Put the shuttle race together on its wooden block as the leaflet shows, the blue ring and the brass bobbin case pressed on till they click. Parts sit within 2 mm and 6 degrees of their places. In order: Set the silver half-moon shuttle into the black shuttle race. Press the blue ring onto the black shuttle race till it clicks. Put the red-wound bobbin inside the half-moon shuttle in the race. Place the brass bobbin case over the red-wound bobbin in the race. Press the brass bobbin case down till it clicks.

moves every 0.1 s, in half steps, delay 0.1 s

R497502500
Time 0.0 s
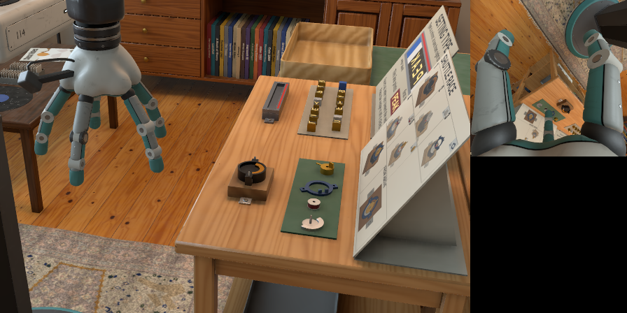C527 R457598451500600500526500596158t500410647i585472647m553573647r447573647l415472647e413465507

Ri502499499l498499499
Ri510497495l490497495
R499500502i519494489l481494489
Ri518494489l482494489
Ri516495489l484495489
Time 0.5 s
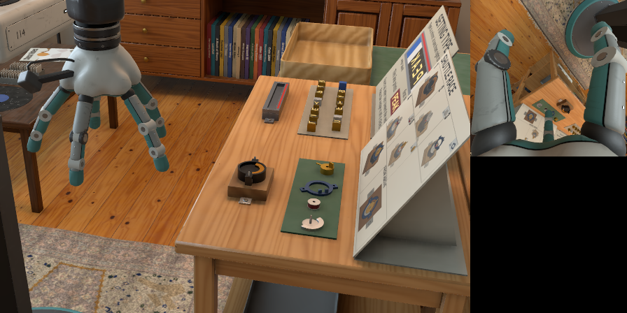C527 R457598451500600500527500596158t500410647i598468640m553573647r447573647l402468640e413465507

Ri512496491l488496491
hold
hold
hold
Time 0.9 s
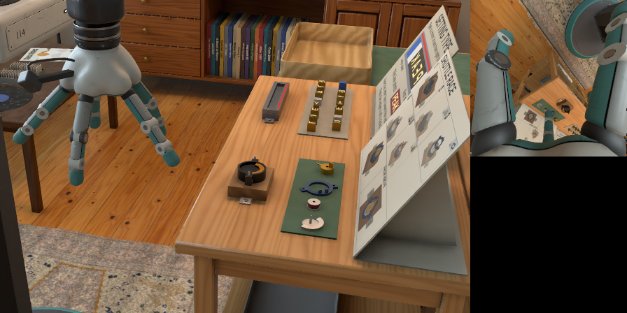C527 R457598451500600500527500596158t500410647i613463629m553573647r447573647l387463629e413465507

R502504504t500504500m498497500r502497500
R508506506500502500500t500507500m496494500r504494500
R515508510500504500500t500510500m494492500r506492500
R522510513500504500500t500510500m494492500r506492500
R532514520500506500500t500509500m494492500r506492500
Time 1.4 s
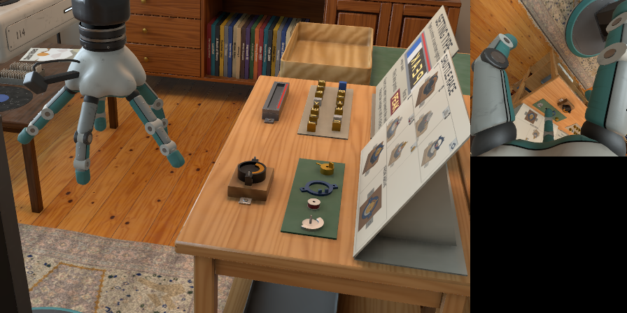C527 R459599452500600500528500596149t500417647i613463629m548567647r452567647l387463629e414465507

R540518526500508500500t500507500m494492500r506492500
R550522530500508500500t500505500m494491500r506491500
R559526535500510497500t500505500m494491500r506491500
R567530540500512497500t500506500m494491500r506491500
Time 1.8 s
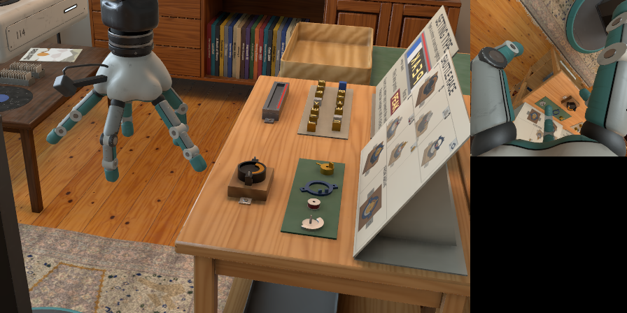C527 R469603457499600500533500594125t500428647i613463629m541556647r459556647l387463629e420467507

R571532546500514500500t500507500m493491500r507491500
R575534546500514500500t500508500m493491500r507491500
R575536546501514498500t500508500m493491500r507491500
R575536546501514498500t500508500m493491500r507491500
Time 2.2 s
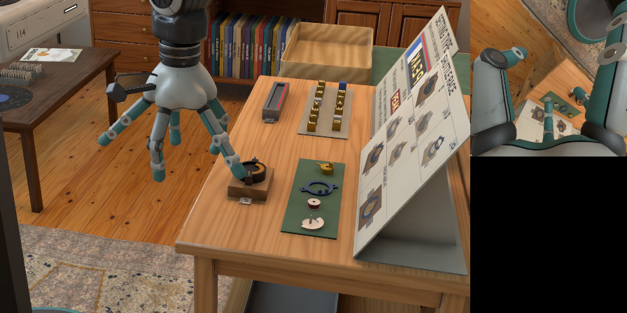C527 R483609465499600500541501591105t500435647i613463629m534547647r466547647l387463629e430473507

R575536546500514497500t500508500m493491500r507491500
R576538545500514497500t500509500m493490500r507490500
R575540543501514498500t500510500m493490500r507490500
R573540545501514498500t500510500m493490500r507490500
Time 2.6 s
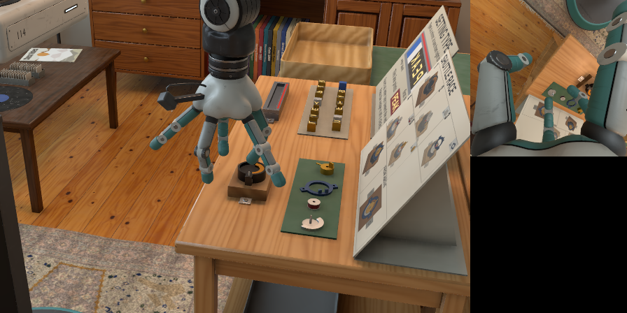C527 R502618477500600500552500585077t500446647i613463629m525535647r475535647l387463629e442480509

R573542545501514498500t500511500m493491500r507491500
R572544544500514500500t500511499m493491499r507491499
R570544543500514500500t500511499m493490499r507490499
R565544539500514497500t500511500m493490500r507490500
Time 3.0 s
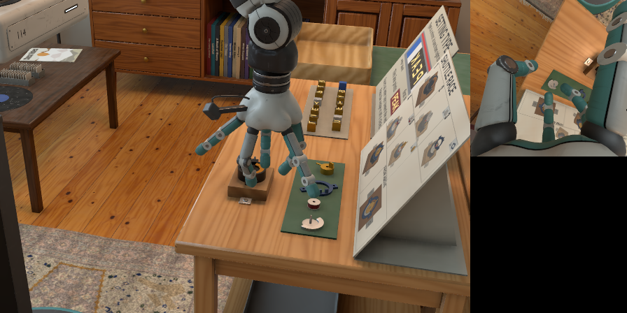C527 R519627486499600500561500579050t500460647i613463629m517524647r483524647l387463629e455491512

R559544535500512497500t500511500m494491500r506491500
R552542530501510498500t500511501m497496500r503496500
R543540526501510498500t500511500m497496499r503496499
R535538520500508497500t500511500
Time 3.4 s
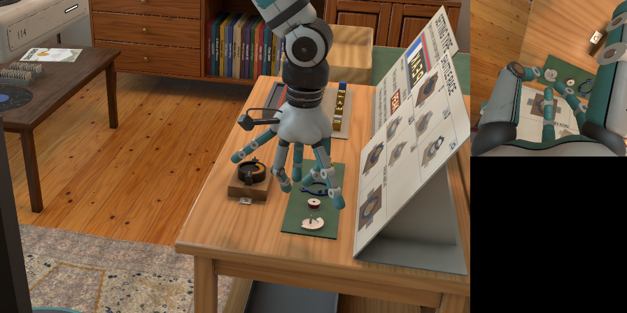C527 R533637494499600500569500573024t500474647i613463629m510514647r490514647l387463629e464504516

R526534516500506497500t500504498i499500500m497495498r503495498l501500500
R516530512500506500500t500514491i497501502m491488492r509488492l503501502
R508526506500504500500t500503500i501500500m500501500r500501500l499500500
R503520502501502498500t500505498i500500501m497497498r503497498l500500501
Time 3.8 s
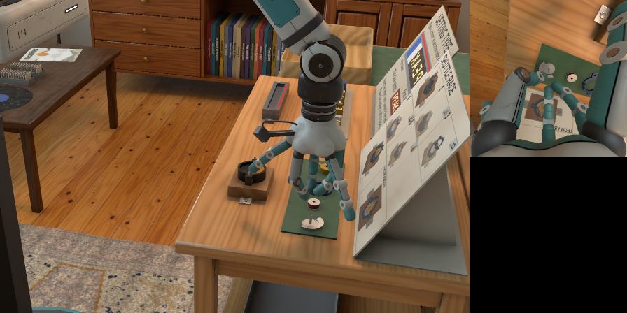C527 R540644498500600500573500569008t500485644i611464630m507508645r493508645l389464630e468512518

R501512498501502498500t500511494i497501503m492492493r508492493l503501503
Rt500496502i501500499m502504502r498504502l499500499
Rt500497503i501500499m499502501r501502501l499500499
Rt500493505i503499497m502507503r498507503l497499497
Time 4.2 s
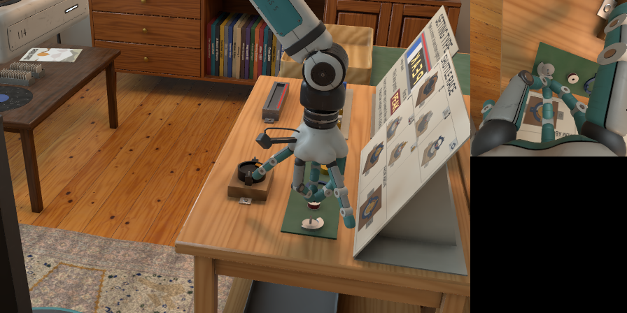C527 R541647499500600500574500568000t500492642i610464632m506505643r494505643l390464632e469515517

Rm501504502r499504502
hold
hold
R496502499
hold
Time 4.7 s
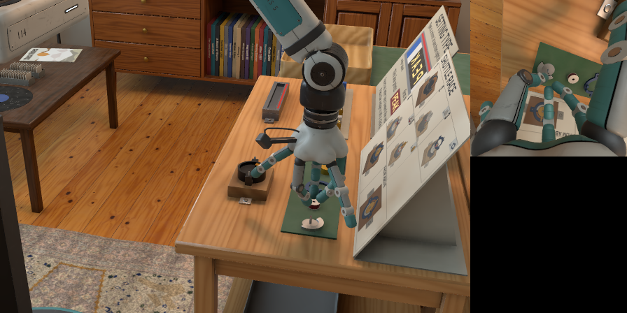C527 R541647499500600500574500568013t500486646i613463629m508512647r492512647l387463629e469515517

R497500498
hold
hold
hold
R498510499
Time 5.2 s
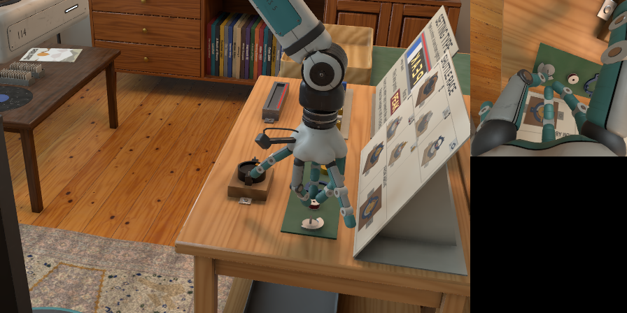C527 R541647499500600500574500568013t500485647i613463629m508512647r492512647l387463629e469515517

R498520499
R498528499500498500500
R498532499
R500530500
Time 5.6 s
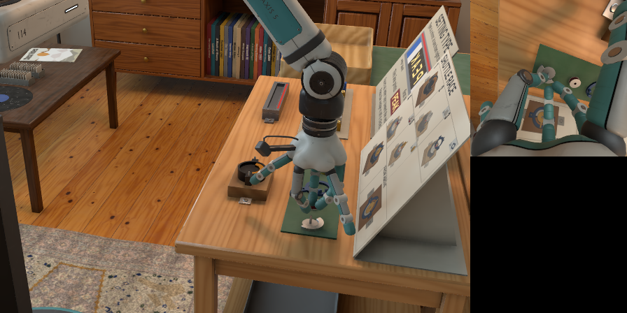C527 R541652498500600500573500568013t500485647i613463629m508512647r492512647l387463629e470518517

R498526499
R498518499
R498510499
R498506499
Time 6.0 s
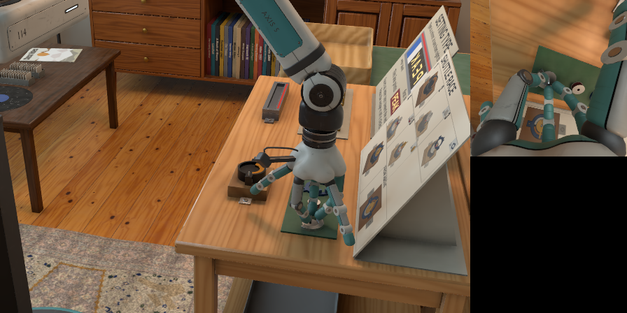C527 R541657498500600500573500568013t500485647i613463629m508512647r492512647l387463629e471522517

hold
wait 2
Rt500504500m498497500r502497500
Rt500505500m497496500r503496500
Rt500505500m497496500r503496500
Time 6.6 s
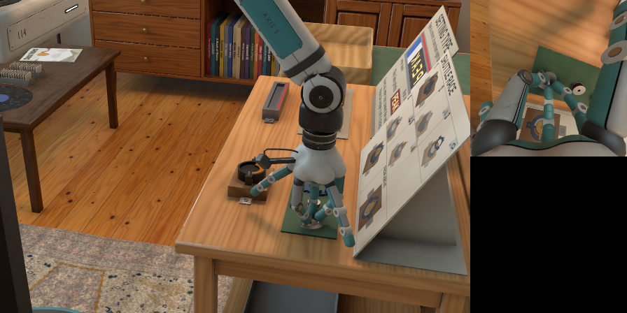C527 R541657498500600500573500568012t500486647i613463629m508511647r492511647l387463629e471523517

Rt500505500m497495500r503495500
Rt500505500m495494502r505494502
hold
Rt500504497i498500502m496495495r504496495l502500502
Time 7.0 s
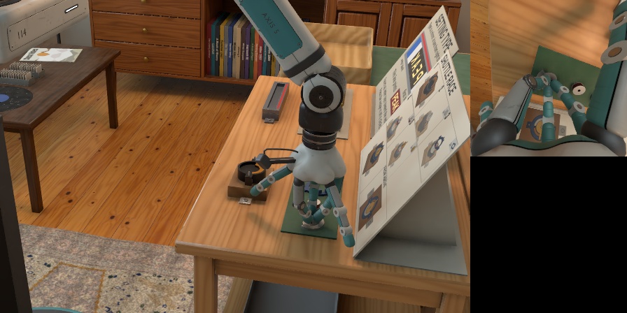C527 R541657498500600500573500568002t500492647i613463629m506508650r494507649l387463629e471523517

Rt500508494i496501504m494491490r506492490l504501504
R496502499t500511492i494502505m493491489r507491489l506502505
Ri494502505r506492492l506502505
Rt500508495i494502505r506492494l506502505
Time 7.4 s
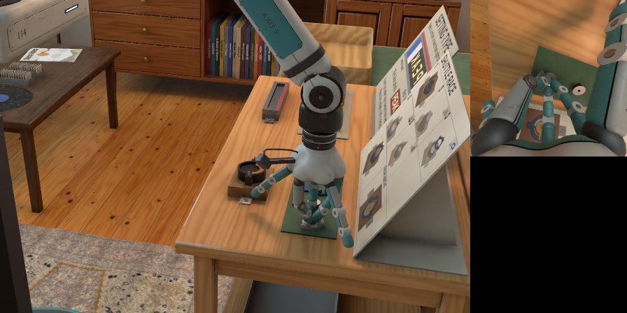C527 R541657498500600500573500568000t500493646i610464632m506507648r495506647l390464632e471523517

R498498499i494502505r506492494l506502505
R498494499i494502504l506502504
R497486500500502500500i494502504m494490493l506502504
R496478502498508499500i494502504l506502504
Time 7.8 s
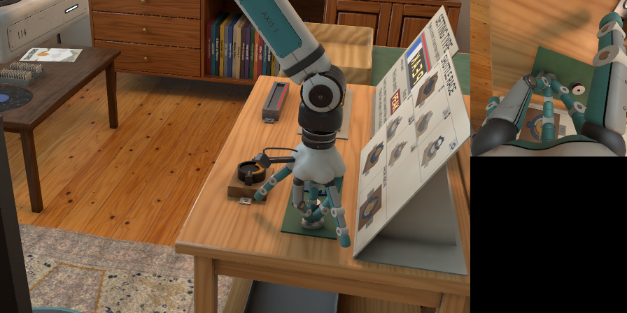C527 R541656498500600500573500568000t500494645i602467638m506507647r495506647l398466638e471522517

R491472509498520499500i494502504l506502504
R484464516501532498500i493502504l507502504
R478462524501548496500
R473464535501564496500
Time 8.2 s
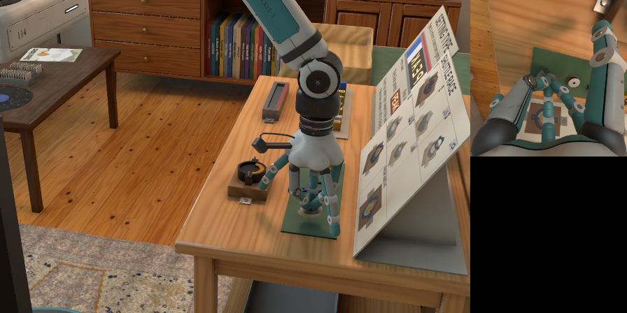C527 R539650501501600500582500557000t500494645i595469642m506507647r495506647l405469642e469515518

R467470543502576497500i497501501l503501502
R463476545502584497500
R463482545502588494500t500507496i497501501l502501501
R462488546505588493500
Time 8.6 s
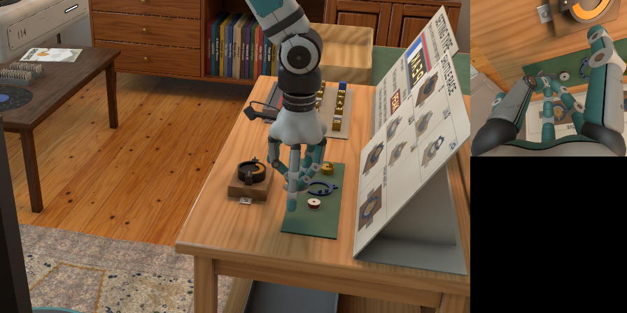C527 R533643509504600499600496504000t500494645i590470644m506507647r495506647l409470645e466504523

R460490545506588495500
R463494545506586495500
R463498545506584495500
R464500543506584495500
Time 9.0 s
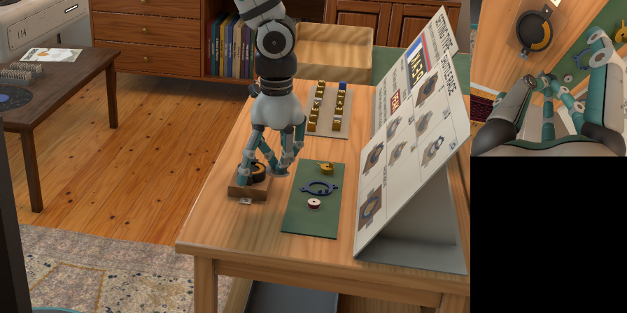C527 R525641520508600498580493441000t500494646i589471645m506507647r495506647l410471645e462496529

R465500542507582493500m493489492r507492494l501500500
R468504538507576493500
R472506532506570495500
R477508525508558496500
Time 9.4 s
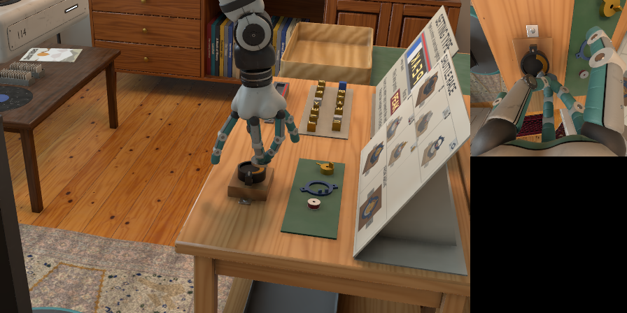C527 R518641530511599497531494405000t500494646i589471645m506507647r495506647l411471645e460491534

R480508520506544495500
R487508511504530498500
R494506505503520500500
R496504502
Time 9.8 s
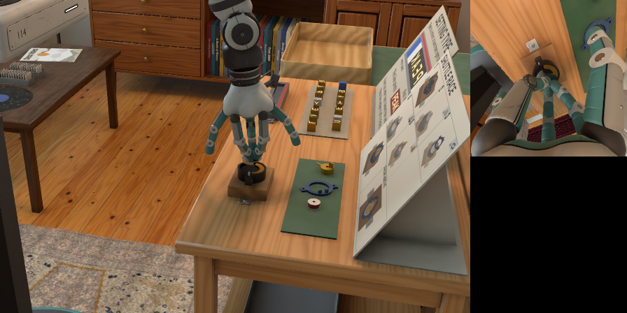C527 R515642534513599497498497400000t500494646i589471645m506507647r495506647l411471645e459491537

hold
hold
R498506496502504501500
R498514496502508504500
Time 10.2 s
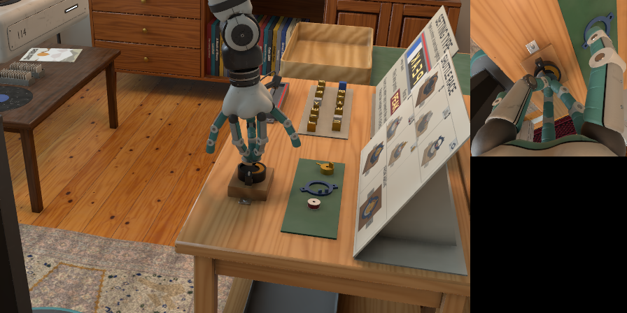C527 R514643535513599497492498400000t500494646i589471645m506507647r495506647l411471645e459491538

R500516497
R500514497
R498510499
R497506498
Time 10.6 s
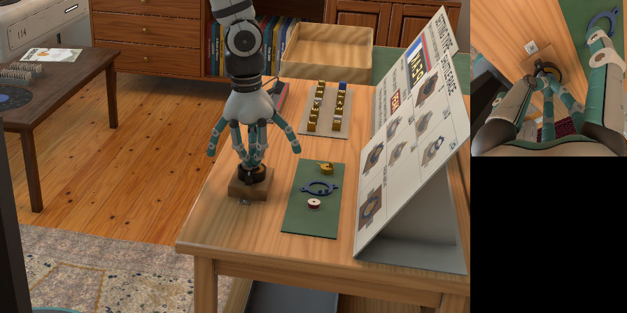C527 R515646534511599497489498401000t500494646i589471645m506507647r495506647l411471645e461494537

R496504499
R493504500
hold
R496502499499500502500
